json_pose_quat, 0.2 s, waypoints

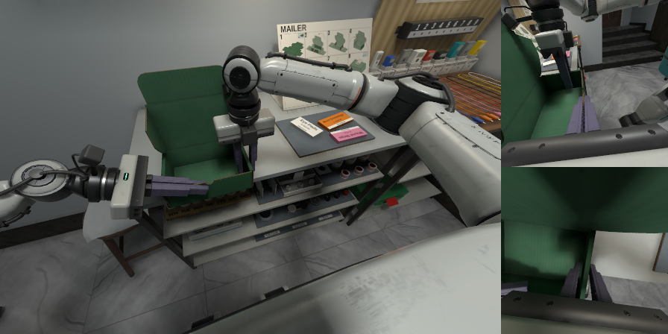R 458 -112 29, -1 0 -100, -2 -100 0, 24. L 408 13 54, -2 -89 -45, -100 2 0, 3. Base. Head -18 49. Camera 144 -24 407, 62 -20 -76, -31 -95 0
{"right": {"position": [0.458, -0.112, 0.029], "rotation": [0.002, 1.000, -0.009, -0.003], "gripper": 0.024}, "left": {"position": [0.408, 0.013, 0.054], "rotation": [0.374, 0.597, -0.608, 0.366], "gripper": 0.003}, "base": [0.000, 0.000, 0.000], "head": [-0.313, 0.856]}

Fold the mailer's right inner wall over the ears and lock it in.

{"right": {"position": [0.465, -0.112, 0.069], "rotation": [0.002, 1.000, -0.009, -0.002]}, "left": {"position": [0.408, 0.014, 0.054], "rotation": [0.375, 0.596, -0.608, 0.366], "gripper": 0.000}}
